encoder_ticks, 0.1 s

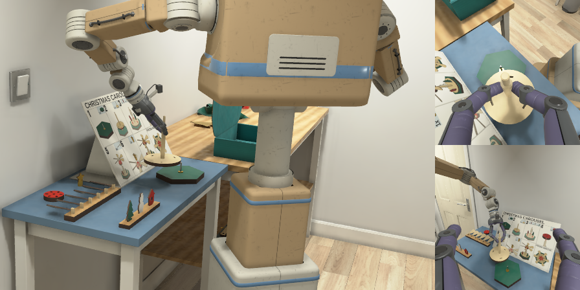R joints 31 38 -14 104 -65 26 139, 400 -112 1253, 12 99 -7, 99 -12 -2, 126, tips 0 -74 146, 0 74 147. L joints 66 56 -98 94 -33 11 139, 397 226 979, 16 -62 -77, -97 -25 0, 7, tips 0 12 145, 0 -12 146. Torso joints 680. Base. Camera -1459 659 1467, 91 -31 -27, -30 -95 7
2403,2478,1891,3229,1309,2339,3634,126,0,-74,146,0,74,147,2803,2680,932,3118,1677,2174,3633,7,0,12,145,0,-12,146,680,0,0,2048

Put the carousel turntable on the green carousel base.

2405,2478,1890,3226,1309,2340,3633,126,0,-74,146,0,74,147,2806,2622,942,3082,1666,2165,3648,0,0,-12,132,0,22,124,680,0,0,2048
